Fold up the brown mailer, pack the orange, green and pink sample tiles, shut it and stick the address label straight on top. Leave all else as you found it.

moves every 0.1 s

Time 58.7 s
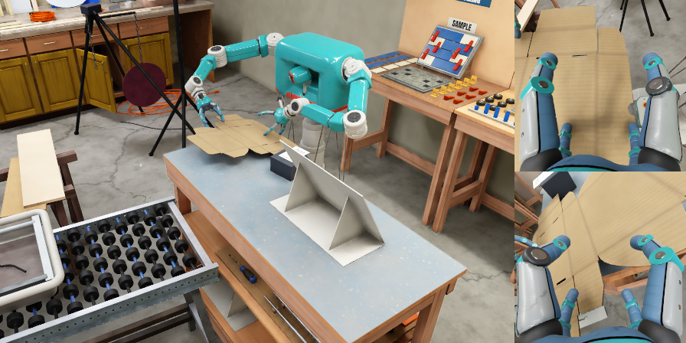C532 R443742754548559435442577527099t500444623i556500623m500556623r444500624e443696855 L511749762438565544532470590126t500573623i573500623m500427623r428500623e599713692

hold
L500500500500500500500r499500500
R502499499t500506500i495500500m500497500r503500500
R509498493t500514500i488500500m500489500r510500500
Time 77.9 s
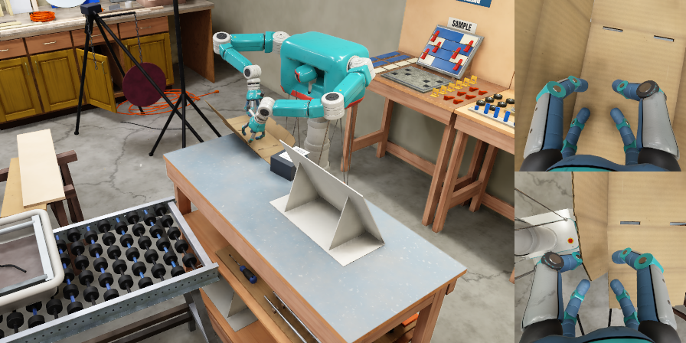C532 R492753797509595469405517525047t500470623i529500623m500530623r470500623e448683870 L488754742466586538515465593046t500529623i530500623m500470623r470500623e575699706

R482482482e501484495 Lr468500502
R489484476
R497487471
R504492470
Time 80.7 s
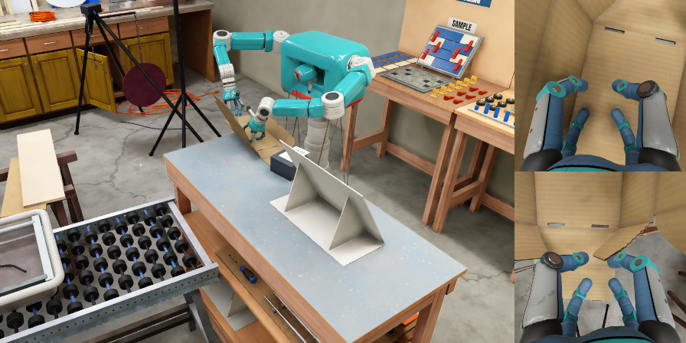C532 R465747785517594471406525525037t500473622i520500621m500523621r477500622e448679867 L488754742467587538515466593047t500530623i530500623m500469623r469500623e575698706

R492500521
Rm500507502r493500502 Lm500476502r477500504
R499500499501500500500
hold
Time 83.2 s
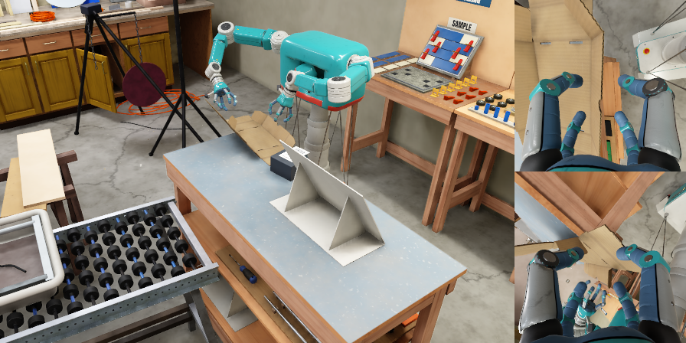C532 R457744805537563432588500548060t500463623i536500623m500536623r464500623e453678904 L521739765464593508531504595064t500538623i538500623m500461624r461500623e580678702

R502499501 L500499501
hold
hold
R495501499500498500500 L503509496500502500500t500498500i498500500m500502500r502500500
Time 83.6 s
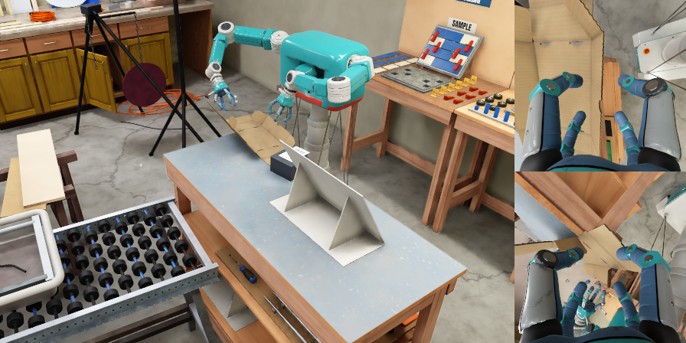C532 R457744805537563432588500548060t500463623i536500623m500536623r464500623e453678904 L520739765464593508531504595064t500538623i538500623m500461624r461500623e579678702

R489504497500496500500 L505518492500503500500t500495500i495500500m500506500r505500500
R482507494500493500500 L500521491
R476509493500491500500 L493520493500501500500t500495500i495500500m500506500r505500500
R474511493500491500500 L491516496t500495500i495500500m500506500r505500500
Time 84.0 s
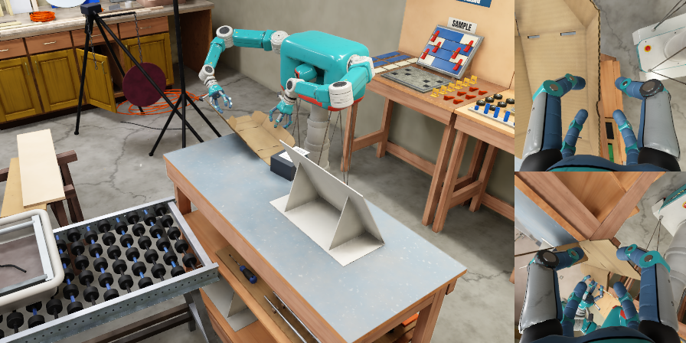C532 R450748803544563436583500556060t500463623i536500623m500536623r464500623e451684898 L520748761464593509533504594054t500534623i534500623m500466624r466500623e582684700

R475510493500491500500 L494510497t500495500i495500500m500506500r505500500
R480508495500493500500 L497505498t500495500i495500500m500506500r505500500
R486505496500495500500 Lt500495500i495500500m500506500r505500500
R493502498 Lt500495500i495500500m500506500r505500500
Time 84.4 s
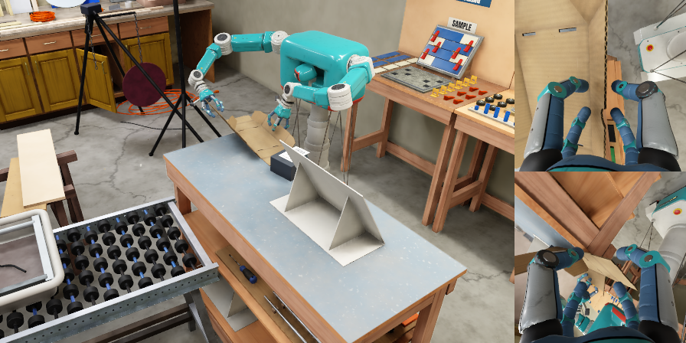C532 R441752800551563441576499565060t500463623i536500623m500536623r464500623e449690888 L518751760465593509533504594042t500528623i528500623m500473624r471500623e581686701

Lt500495500i495500500m500506500r505500500
Lt500495500i495500500m500506499r505500500
Lt500495500i495500500m500506499r505500500
Lt500495500i495500500m500506500r505500500
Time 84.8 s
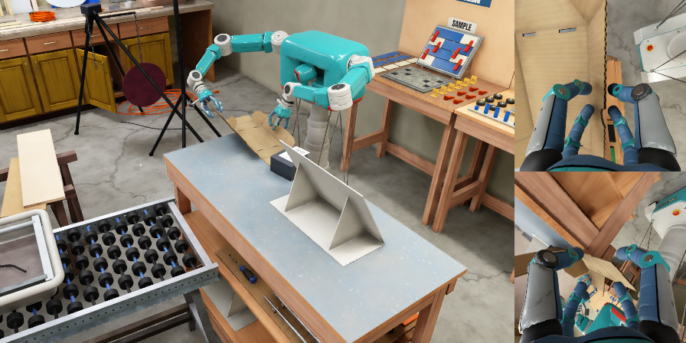C532 R440752800551563441576499565060t500463623i536500623m500536623r464500623e449690887 L518751760465593509533504594029t500522623i523500623m500479623r476500623e581686701

Lt500495500i494500500m500505500r505500500
Rt500494500i495500500m500507500r502500500 Lt500495500i494500500m500505500r505500500
Rt500482500i495500502m500511501 L501499501t500495500i494500500m500506500r505500500
Rt500490501m500511501 Lt500495500i494500500m500506500r505500500
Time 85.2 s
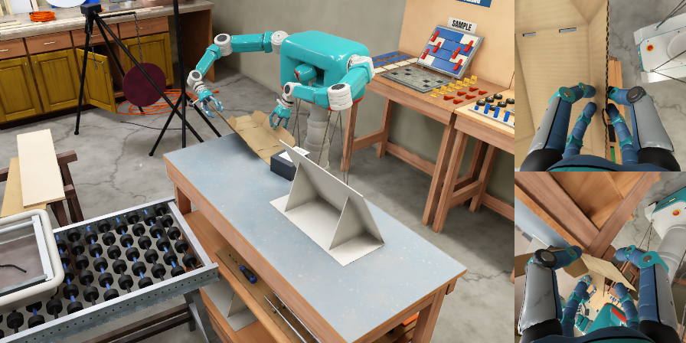C532 R440752800551563441576499565070t500458623i534500623m500541624r465500623e449690887 L518751760464593509533504594018t500516623i517500624m500485623r482500623e581686701

Rt500494501i495500501m500511500 Lt500495500i494500500m500506500r506500500
Rt500498501i493500500m500511499 Lt500495500i494500500m500506500r506500500
Rt500497501i492500499m500512499 Lt500500499i494500500m500501500r506500500
Rt500496501i492500499m500511498 Lt500501500i494500500m500501499r506500500
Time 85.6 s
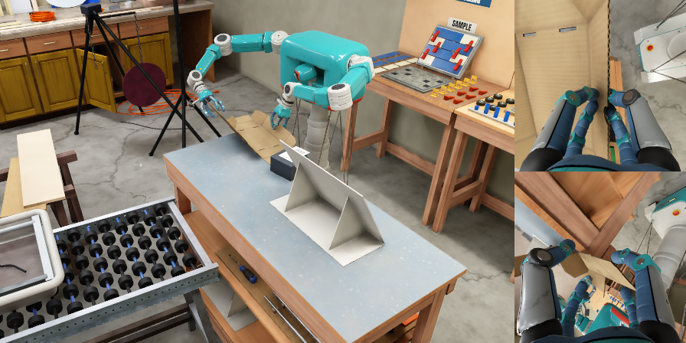C532 R440752800551563441576499565091t500450624i527500624m500554624r465500623e449690887 L518751760464593509534504594012t500513624i511500624m500488625r488500624e581686701

Rt500496501i492500499m500511498 Li495500499r506500499
Rt500496501i493500499m500511497 Lt500499499i497500498m500503498r503500499
Rt500495500m500511497 Lt500492496i488500493m500512494r510500494
Rt500495501m500511497 Lt500485492i478500486m500521488r519500487
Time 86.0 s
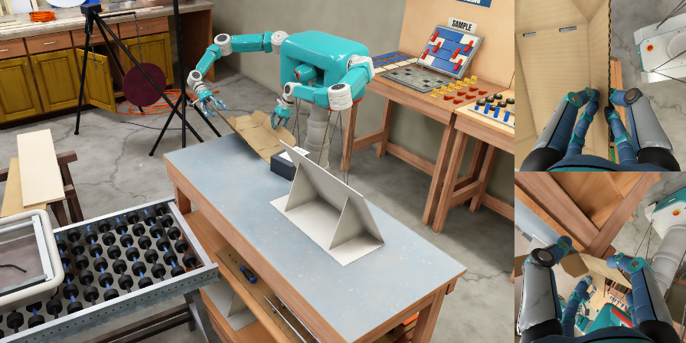C532 R440752800551563441576499565108t500445625i519500623m500566621r465500623e449690887 L518751760464593509533504594011t500513623i509500624m500489623r490500624e581686701

Rt500495500m500511496 Lt500481488i471500478m500528480r527500480
Rt500495500m500511496 Lt500483489m500527481
Rt500494499m500510495
Rt500494499m500508496 Lt500485491
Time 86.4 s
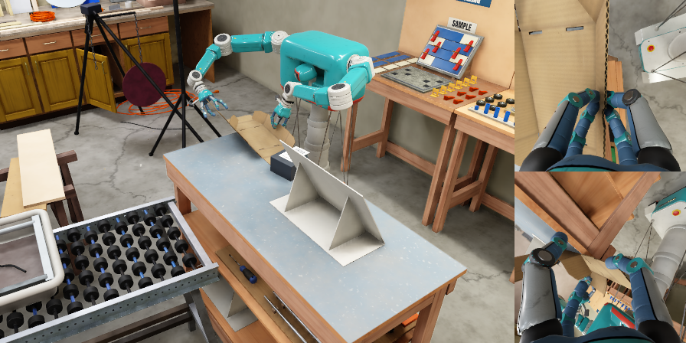C532 R440752800551563441576499565126t500438625i518500623m500578617r465500623e449690887 L518751760464593509533504594005t500509621i508500623m500491623r492500622e581686701

Rt500495499m500506497
Rt500495499 L501501501
Rm500504499 L499499503500497499500
Rt500496500 L495497505501493499500
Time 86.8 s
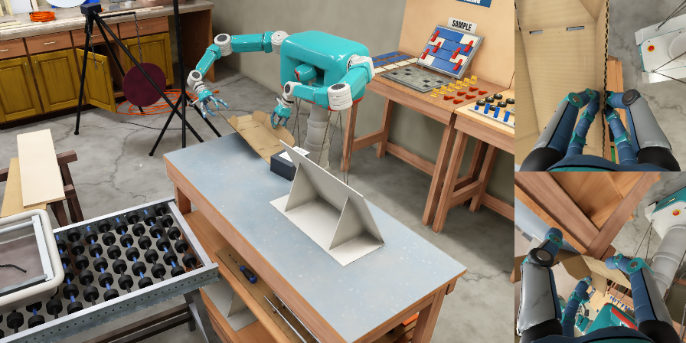C532 R440752800551563441576499565126t500432624i518500623m500584614r465500623e449690887 L517750760464593508532504595004t500509621i507500623m500492623r492500622e581686701

Rt500496500m500504499 L490498507501489499500
Rt500496499m500504498 L487499508500486500500t500489493i476500483m500521486r521500485
Rt500495498m500504498 L489500508500487500500t500491494i479500485m500519488r519500487
Rm500504497 L491502506500490500500t500489493i477500483m500521486r521500485
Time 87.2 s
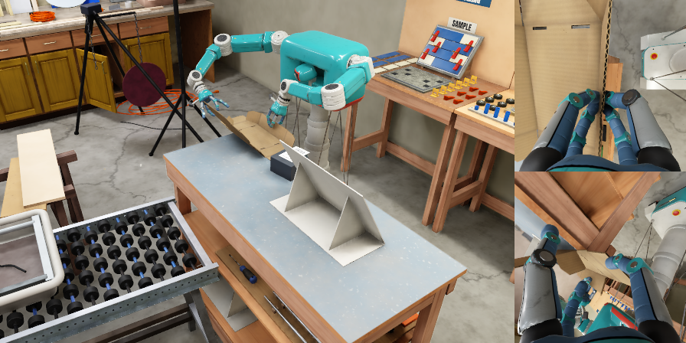C532 R440752800551563441576499565126t500427623i518500623m500589613r465500623e449690887 L513750763463593502514504599004t500509621i507500623m500492622r492500622e574688705

Rm500504498 Lt500487492i475500481m500523484r523500483
Rm500503498 L499502501500498499500t500486491i474500480m500524483r525500482
Rm500503498 L501502500
Rm500503498 L501502500
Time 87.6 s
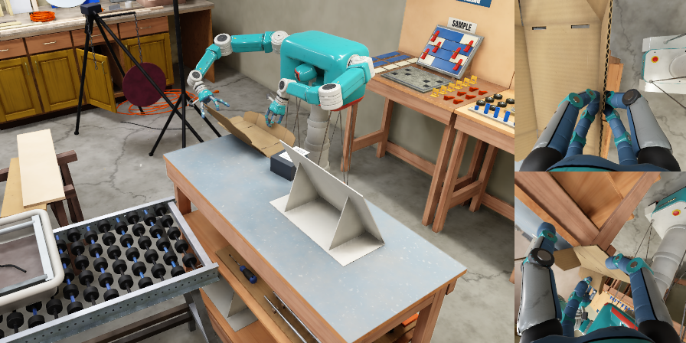C532 R440752800551563441576500565126t500425622i518500623m500592610r465500623e449690887 L511750764463593500510504599004t500509621i507500623m500492622r492500622e572688706

Rm500503498
Rm500503498 L500501501500499500500
Rt500501500m500503498 L498499501500497500500
Rm500503498 L497498502500497499500
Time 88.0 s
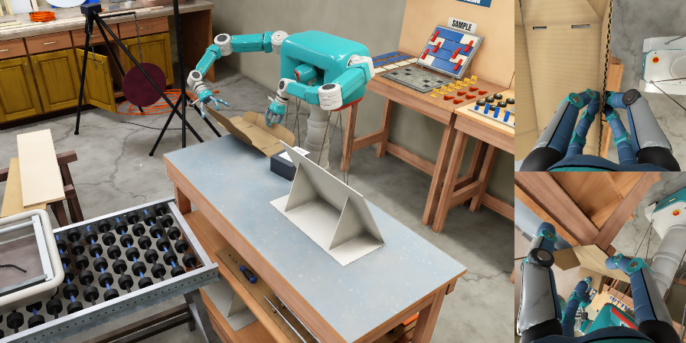C532 R440752800551563441576499565126t500425622i518500623m500596608r465500623e449690887 L511750764463593499508504600004t500509621i507500623m500492622r493500622e572689707

L498497502500497499500
Rm500501499 L499497501
Lt500492495i480500486m501517489r518500488
Lt500492496
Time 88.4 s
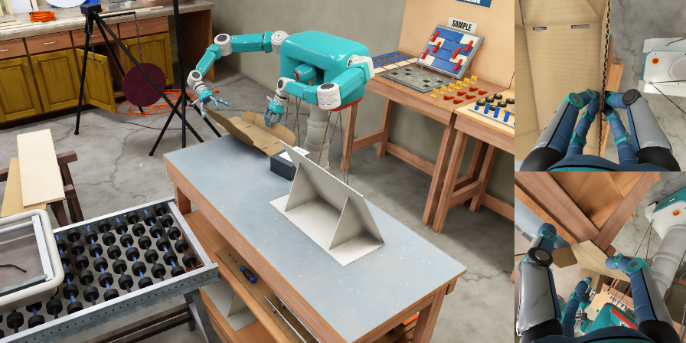C532 R440752800551563441576499565126t500426622i518500623m500598607r465500623e449690887 L510750764463593498505504600004t500509621i507500623m500492622r492500622e571688708

hold
hold
hold
B503500500
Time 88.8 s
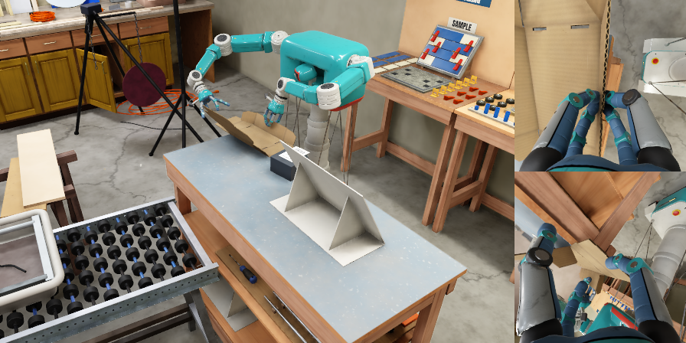C532 R440752800551563441576499565126t500426622i518500623m500598607r465500623e449690887 L510750764463593498505504600004t500509622i507500623m500492622r492500622e571688708

B514500500
B529500500
R497501498 B540500500
R498501498500499500500 L498500498 B545500500
